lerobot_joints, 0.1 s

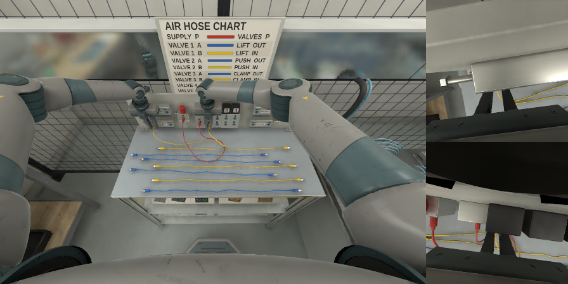R joints 80 1 -106 55 85 -67 57, 734 24 82, 11 0 -99, 0 -100 0, 11. L joints 87 36 -118 72 92 -55 37, 732 330 81, 12 0 -99, -1 -100 0, 21. Torso joints 869. Base. Head 0 53. Camera 130 2 736, 60 0 -80, 0 -100 0
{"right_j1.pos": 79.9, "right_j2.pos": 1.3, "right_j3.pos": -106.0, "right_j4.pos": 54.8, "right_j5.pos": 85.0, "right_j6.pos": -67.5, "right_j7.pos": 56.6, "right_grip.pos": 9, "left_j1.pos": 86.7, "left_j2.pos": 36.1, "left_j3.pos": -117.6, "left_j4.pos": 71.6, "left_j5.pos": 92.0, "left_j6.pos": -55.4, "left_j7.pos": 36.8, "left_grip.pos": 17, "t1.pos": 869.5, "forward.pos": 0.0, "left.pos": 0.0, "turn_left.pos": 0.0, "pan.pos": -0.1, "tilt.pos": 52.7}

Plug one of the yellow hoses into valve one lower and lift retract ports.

{"right_j1.pos": 79.4, "right_j2.pos": 0.2, "right_j3.pos": -105.6, "right_j4.pos": 51.3, "right_j5.pos": 84.9, "right_j6.pos": -66.8, "right_j7.pos": 54.5, "right_grip.pos": 0, "left_j1.pos": 86.4, "left_j2.pos": 35.7, "left_j3.pos": -117.4, "left_j4.pos": 70.8, "left_j5.pos": 92.4, "left_j6.pos": -55.5, "left_j7.pos": 36.2, "left_grip.pos": 17, "t1.pos": 869.4, "forward.pos": -0.2, "left.pos": 0.0, "turn_left.pos": 0.0, "pan.pos": -0.1, "tilt.pos": 52.7}
